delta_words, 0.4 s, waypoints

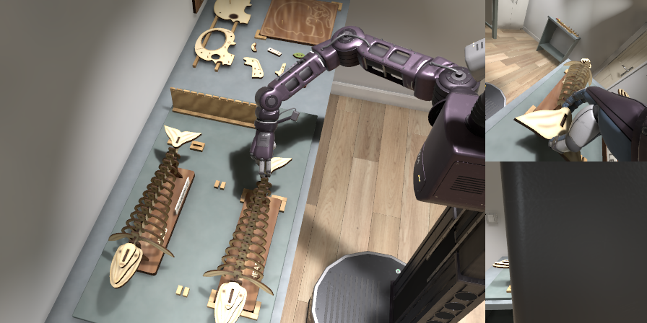R 78 1132 796, 10 99 -3, -24 0 -97, 52, tips 13 7 105, 20 71 105, 5 72 105, -8 36 47, -19 35 42. Base. Camera 1289, 0 81 58, 100 0 0

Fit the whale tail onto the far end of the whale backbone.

R right 2 down 5 tipaway 2 ccw 1 tipleft 4 close 14t501523497i499484498m502493499r500501500l500500500 B500500500
